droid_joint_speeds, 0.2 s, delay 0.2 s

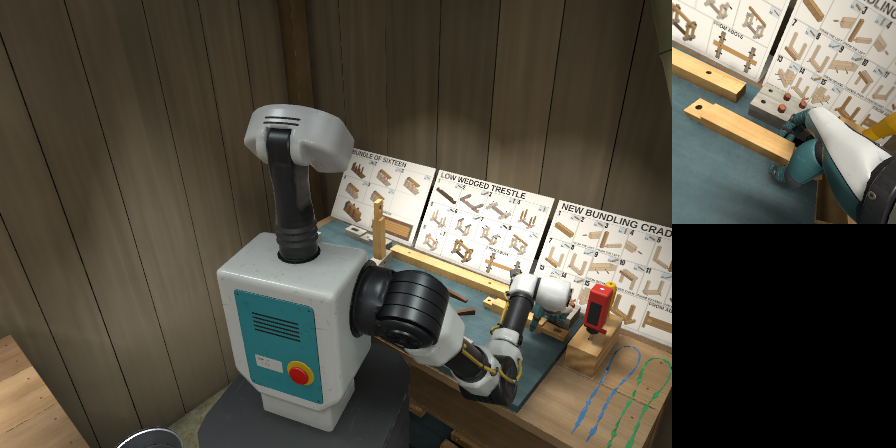R joints 27 19 73 20 -61 19, 596 -366 51, 10 23 -97, 94 -34 1, 42, tips 15 17 124, 24 76 126, 6 72 124, -10 40 66, -21 39 59. Torso joints 422. Base. Camera -591 -363 960, 79 40 -47, 42 -91 -7

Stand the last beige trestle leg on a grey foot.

[0.01, 0.00, 0.00, 0.00, -0.01, 0.00, 0.51, 0.000, 0.000, 0.000, 0.000, 0.000, 0.000, -0.004, 0.010, -0.004, 0.000, 0.000, 0.000, 0.000, 0.000, 0.000, 0.000, 0.000, 0.000, 0.00]
